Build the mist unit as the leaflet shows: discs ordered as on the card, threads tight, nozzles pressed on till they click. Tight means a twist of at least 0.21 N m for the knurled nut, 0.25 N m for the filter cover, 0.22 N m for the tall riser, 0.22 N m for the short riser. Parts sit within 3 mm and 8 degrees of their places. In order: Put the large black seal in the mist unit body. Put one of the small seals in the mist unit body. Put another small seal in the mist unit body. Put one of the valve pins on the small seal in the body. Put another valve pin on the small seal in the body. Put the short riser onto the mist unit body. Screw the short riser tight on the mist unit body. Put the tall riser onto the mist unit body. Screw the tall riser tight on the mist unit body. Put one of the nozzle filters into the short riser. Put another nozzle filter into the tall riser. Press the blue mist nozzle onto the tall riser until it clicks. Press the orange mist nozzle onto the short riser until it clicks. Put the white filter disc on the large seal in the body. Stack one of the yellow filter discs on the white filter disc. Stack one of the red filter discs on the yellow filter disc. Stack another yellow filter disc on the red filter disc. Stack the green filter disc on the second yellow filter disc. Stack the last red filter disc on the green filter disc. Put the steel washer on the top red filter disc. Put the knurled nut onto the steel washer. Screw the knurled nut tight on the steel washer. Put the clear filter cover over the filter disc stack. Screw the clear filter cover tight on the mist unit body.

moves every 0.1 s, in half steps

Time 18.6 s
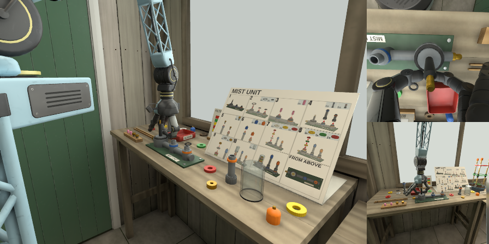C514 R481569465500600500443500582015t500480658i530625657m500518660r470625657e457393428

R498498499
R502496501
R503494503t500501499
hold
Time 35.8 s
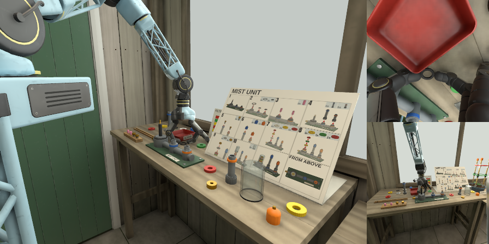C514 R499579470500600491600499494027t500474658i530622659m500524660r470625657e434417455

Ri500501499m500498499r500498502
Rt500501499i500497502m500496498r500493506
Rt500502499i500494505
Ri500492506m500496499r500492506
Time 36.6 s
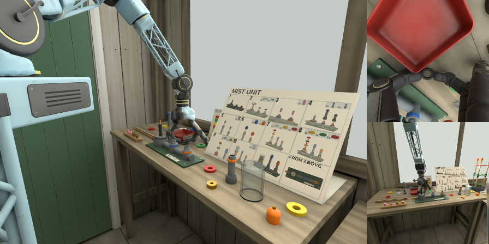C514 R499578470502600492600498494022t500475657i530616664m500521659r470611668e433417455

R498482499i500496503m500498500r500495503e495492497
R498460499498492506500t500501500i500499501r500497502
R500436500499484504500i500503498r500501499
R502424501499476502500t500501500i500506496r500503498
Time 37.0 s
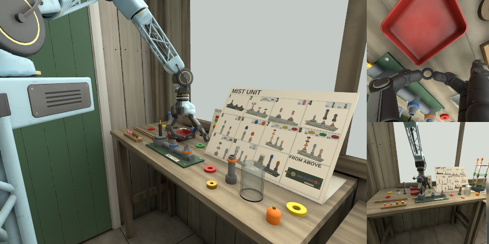C514 R499570470501600491600499500022t500476657i530612668m500521659r470606671e431411452

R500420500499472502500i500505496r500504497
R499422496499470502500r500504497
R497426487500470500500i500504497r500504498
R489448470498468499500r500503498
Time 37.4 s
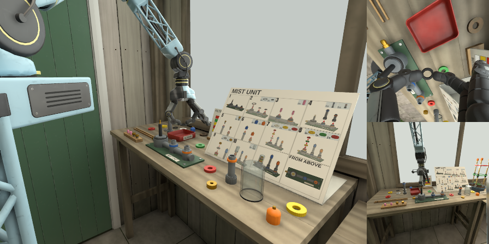C514 R498553468502600492598500522022t500476658i530614666m500521659r470611667e428397443

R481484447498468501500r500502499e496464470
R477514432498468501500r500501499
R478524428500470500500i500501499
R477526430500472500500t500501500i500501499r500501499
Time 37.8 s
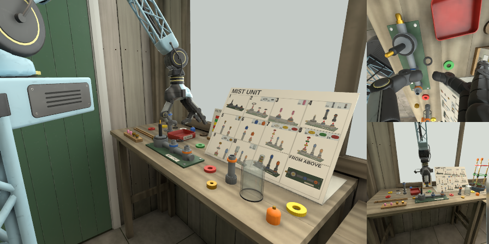C514 R494554455504600493589500545020t500476657i530618663m500520659r470613666e430390436

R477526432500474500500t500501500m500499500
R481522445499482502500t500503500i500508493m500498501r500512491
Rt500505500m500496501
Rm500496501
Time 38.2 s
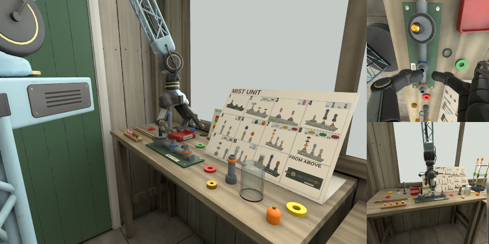C514 R490558444505600493582500557016t500478658i530620662m500518660r470622659e436387432

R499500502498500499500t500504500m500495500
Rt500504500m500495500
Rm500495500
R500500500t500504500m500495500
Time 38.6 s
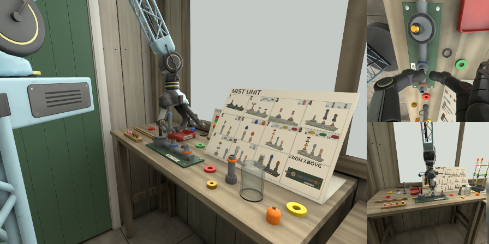C514 R490558444505600493582500557006t500483658i530622660m500512660r470625657e435388432

Rt500499500i500504496m500504500
Rt500495500m500509500
Rt500491500m500512500
Rt500489500i500504496m500512500
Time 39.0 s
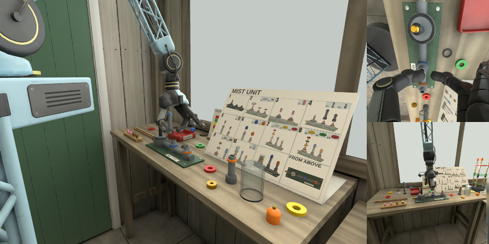C514 R490558444505600493582500557014t500480658i530622659m500518660r470625657e435388432

Rt500490500m500510500
hold
hold
hold
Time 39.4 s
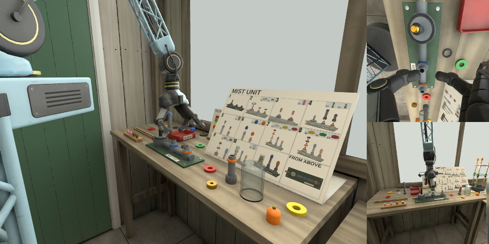C514 R490558444505600493582500557033t500471658i530622659m500528660r470625657e435388432

hold
hold
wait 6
R500482500504514499500
R502464501507534498500
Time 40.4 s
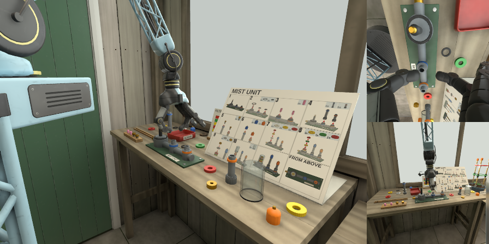C514 R491555445505600494587499550034t500470658i530622659m500528660r470625657e435387431

R506456500512562495500
R509460504517586490500
R520476511518596486500
R526494517517594484500
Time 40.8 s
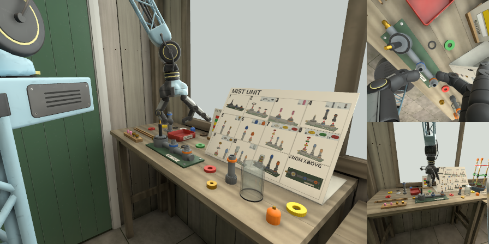C514 R494548446511599501599489488034t500470658i530622659m500528660r470625657e427382429

R528512518511590482500
R527518515507584481500e420562574
R523522516505574481500e415578579
R521526516501562482500e418586576
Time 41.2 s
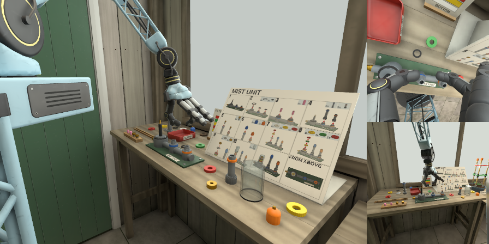C514 R500553450523597496572480433034t500470658i530622659m500528660r470625657e413394442

R520530511498556485500e423596573
R519540513499540489500e455588561
R520558511500518494500
R517564507
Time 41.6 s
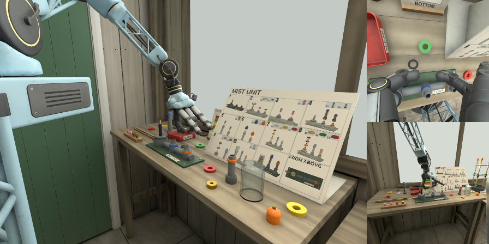C514 R504563452527596489552476418034t500470658i530622659m500528660r470625657e404412455

R508556502
R500542500
R500528500
R502514501
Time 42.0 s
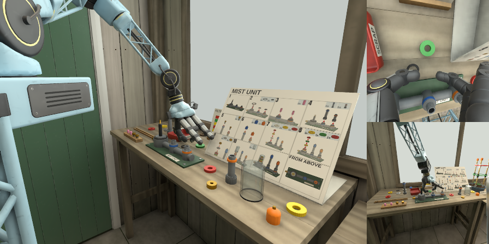C514 R505571452527596489552476418034t500470658i530622659m500528660r470625657e410418458

hold
R498500499
hold
hold
R500500500
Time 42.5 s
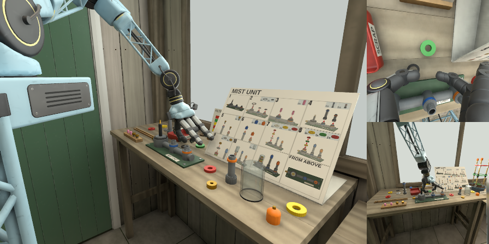C514 R504571452527596489553476418034t500470658i530622659m500528660r470625657e411418458

R502510501
R502518501
R502522501
R500518500
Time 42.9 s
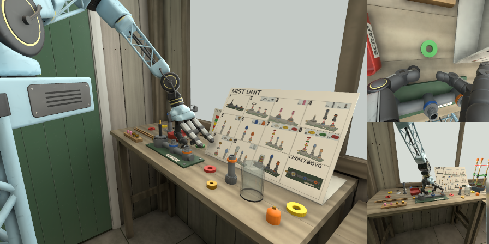C514 R505575452527596489553476419034t500470658i530622659m500528660r470625657e412420459

R500514500
R500510500
hold
hold
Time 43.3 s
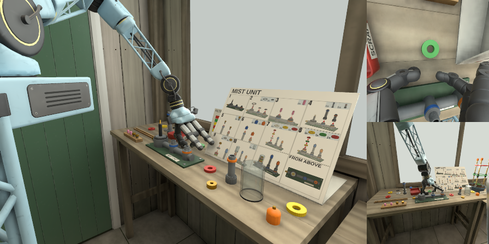C514 R505576453527596490552476418034t500471657i530622659m500528660r470625657e414420459

R507504489t500499501
R516504477
R523504469t500499501
R523504467
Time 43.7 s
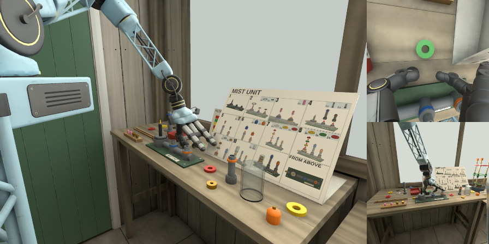C514 R507576449527596490553477418036t500469658i530622659m500528660r470625657e419418458

R523504467e533496494
R523504467e535498493
R523506467t500501501e535496493
R524506465e537496491
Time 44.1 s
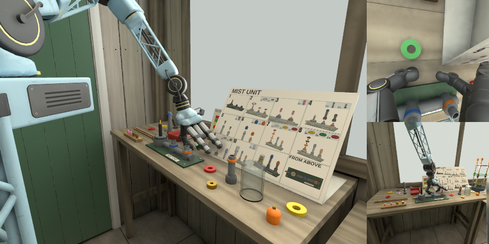C514 R512576443527596490553477418036t500468658i530622659m500528660r470625657e428415455

R523504467t500502501e538496489
R523506467e538496489
R520506470e531498492
R514506477t500502500e522502495
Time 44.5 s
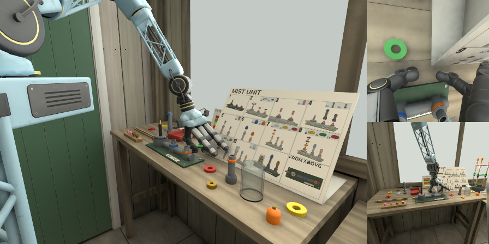C514 R516576437527596490553477418036t500469658i530622659m500528660r470625657e436413452

R510506486t500503500e510504501
Re501508504
hold
Rt500501501
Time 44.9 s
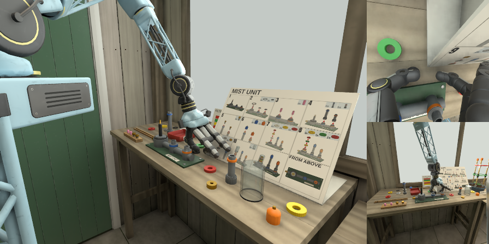C514 R517576436527596490553477418034t500471658i530622659m500528660r470625657e439412451

hold
R501502498
R501486498
R501466498
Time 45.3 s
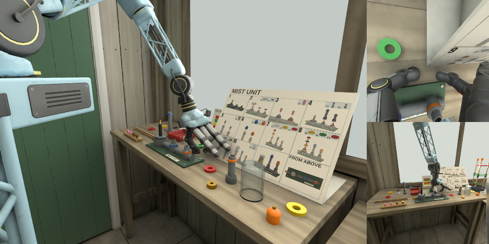C514 R517575435527596490553476418033t500471658i530622659m500528660r470625657e437412451

R495434497t500499500
R486414492e424456488
R470408482e419446477
R457418474500496500500e428440467
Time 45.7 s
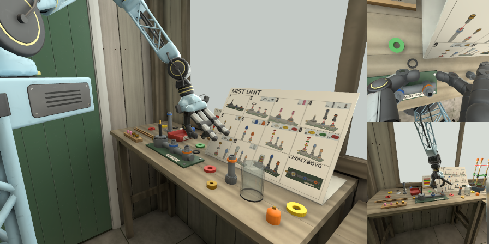C514 R514559434527596490553476418034t500470658i530622659m500528660r470625657e424402447

R459444475499480502500e475428446
R468468479499462504500
R474482481498454506500
R474482483500454506500e561430411
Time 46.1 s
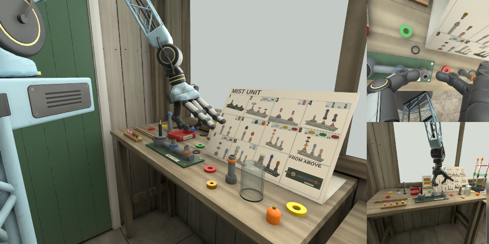C514 R506550429527596496571477433034t500470658i530622659m500528660r470625657e427385432

R473482487500456506500e560440414
R477486486500458506500e556452420
R479490486500460506500e550462428
R480490489500460506500e542470436
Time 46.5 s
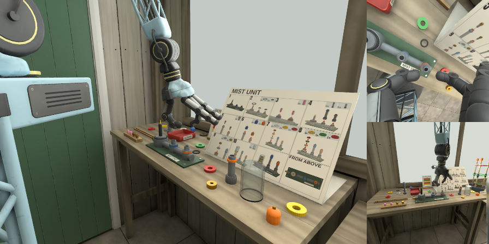C514 R501547426524597505589480460034t500470658i530622659m500528660r470625657e438374415

R480488489500458506500e534474441
R478490490498448506500e534478443
R475492493496438507500e532482448
R481494501496434507500e527488460
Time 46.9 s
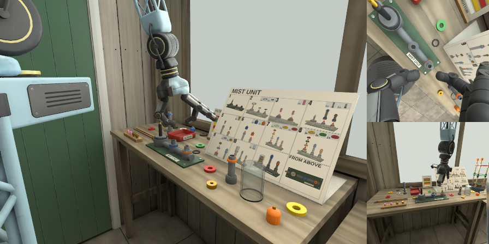C514 R496545424517598511598483498034t500470658i530622659m500528660r470625657e445369402

R502506515496422509500e534506488
R525516529494408509500e544524514
R538524537492402506500e547534527
R540524537491402504500e546538531
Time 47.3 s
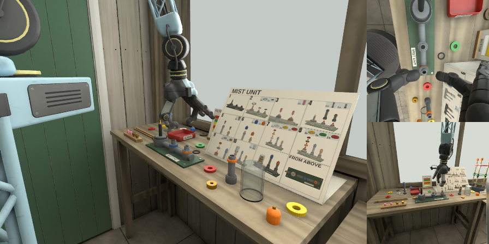C514 R499547430505599513579489560034t500470658i530622659m500528660r470625657e453373403

R538524537491402502500e541538532
R540526537490402499500e541540532
R538534535490402497500e541542532
R535540534493402496500e539544531
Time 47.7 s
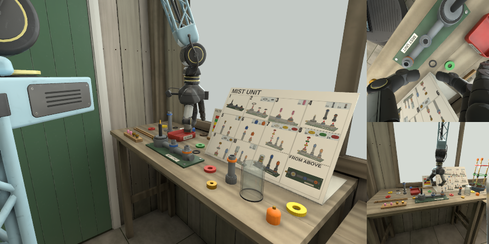C514 R507553437497600505516495599034t500470658i530622659m500528660r470625657e462382411

R528552528493406494500e542548530
R521558522495414495500e541548525
R513556514497448495500e536542522
R505548505501482496500e526534517
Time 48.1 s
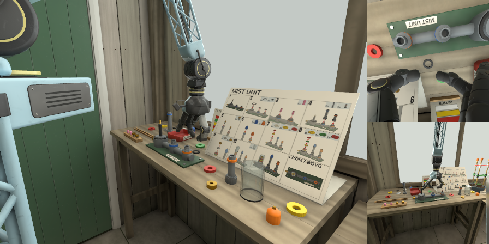C514 R512565442499600499458500591034t500470658i530622659m500528660r470625657e471392416

R499536502e518524511
R498524499e513516507
R500510500500502500500e506506502
hold
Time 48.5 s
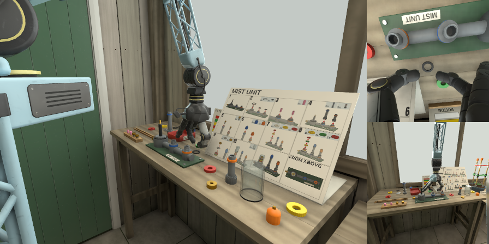C514 R513571442500600500457500590034t500470658i530622659m500528660r470625657e474396418

hold
hold
hold
R498514499
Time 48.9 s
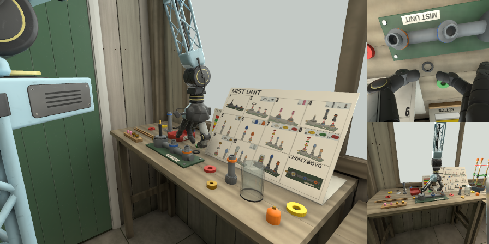C514 R512571442500600500457500590034t500470658i530622659m500528660r470625657e474396418

R498526499
R498532499
R498528499
R498522499
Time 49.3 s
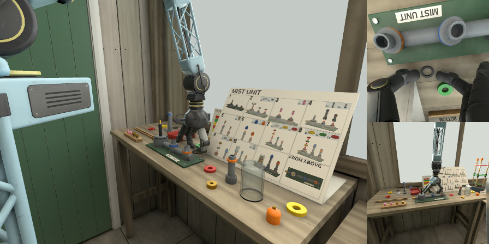C514 R512577442500600500457500590034t500470658i530622659m500528660r470625657e477400420

R501516498
hold
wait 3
R500504500
R500506500
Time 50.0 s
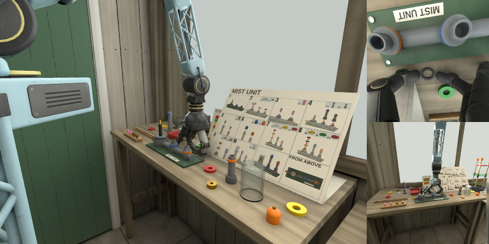C514 R512579442500600500457500590034t500470658i530622659m500528660r470625657e478402421

R500500500
Rt500499500
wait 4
Rt500502500i500503497m500499500
Rt500505500m500495500
hold
Rt500504500m500495500
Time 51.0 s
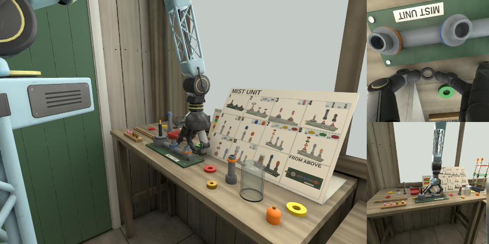C514 R512579442500600500457500590028t500473658i530621660m500525660r470625657e478402421

R499500502t500503500
Rt500499499i500502498m500498499r500499501
Rt500501498i500498501m500496498r500495504
Ri500495504r500491507
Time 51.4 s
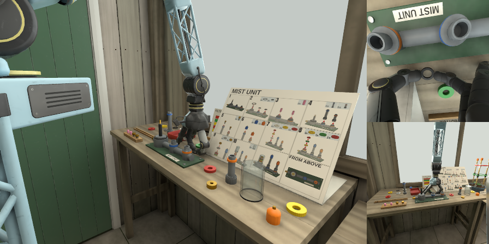C514 R512579442500600500457500590025t500474657i530620661m500522659r470623658e478402421

Rt500503499i500494505m500496499r500492507
Ri500494505r500492506
R501502498i500495504r500492506
Ri500495504m500496499r500492506
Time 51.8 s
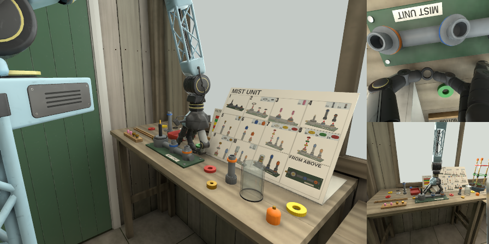C514 R512579443499600501457499590023t500475657i530616664m500521659r470616664e479402419

Rt500503500r500492506
R501500498
R501488498i500497502r500495503
R499472498i500499501m500498500r500498501
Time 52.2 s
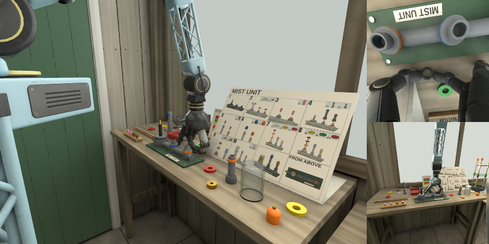C514 R512577442499600501457499590021t500475658i530613667m500520659r470612668e479401419

R492450498i500502499
R484434498498508499500r500499500
R472436497499542498500i500502498
R458448495498578499500i500503498r500499500
